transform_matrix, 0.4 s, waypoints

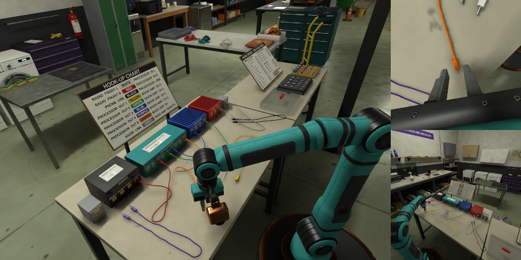R 523 184 57, 0 -1 -100, -86 -51 1, 28. Base. Camera 362 739 815, 27 -78 -57, -96 -29 -5
matrix: 0.506 -0.863 0.001 0.523 -0.863 -0.506 -0.012 0.184 0.011 0.005 -1.000 0.057; gripper: 0.028
base: 0.000 0.000 0.000

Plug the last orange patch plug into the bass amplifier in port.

matrix: 0.524 -0.852 0.001 0.524 -0.852 -0.524 -0.001 0.184 0.001 0.000 -1.000 0.013
